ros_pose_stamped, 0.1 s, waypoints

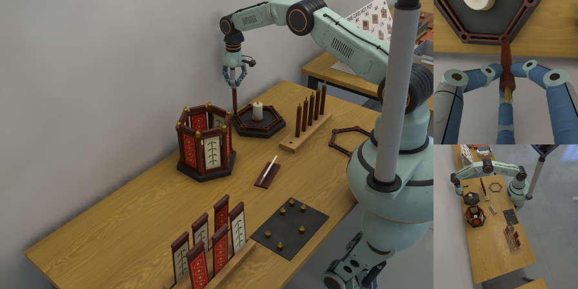R 676 -59 185, 0 0 -100, 46 89 0, 12, tips 0 -13 146, 14 8 146, -12 7 146. Base. Camera -370 1179 1069, 55 -59 -59, -75 -66 -4
pose: {position: {x: 0.6760, y: -0.0588, z: 0.1853}, orientation: {x: -0.236, y: -0.972, z: 0.000, w: 0.002}}
gripper: {position: 0.0120}
thumb: {thumb_x: 0.0000, thumb_y: -0.0128, thumb_z: 0.1456}
index: {index_x: 0.0136, index_y: 0.0076, index_z: 0.1459}
middle: {middle_x: -0.0118, middle_y: 0.0069, middle_z: 0.1461}
base: {forward: 0.0000, left: 0.0000, turn_left: 0.000}

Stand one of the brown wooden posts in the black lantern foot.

pose: {position: {x: 0.6762, y: -0.0583, z: 0.1850}, orientation: {x: -0.232, y: -0.973, z: -0.001, w: -0.003}}
gripper: {position: 0.0002}
thumb: {thumb_x: 0.0000, thumb_y: -0.0004, thumb_z: 0.1393}
index: {index_x: -0.0041, index_y: -0.0021, index_z: 0.1355}
middle: {middle_x: 0.0063, middle_y: -0.0029, middle_z: 0.1349}
base: {forward: 0.0000, left: -0.0001, turn_left: 0.000}
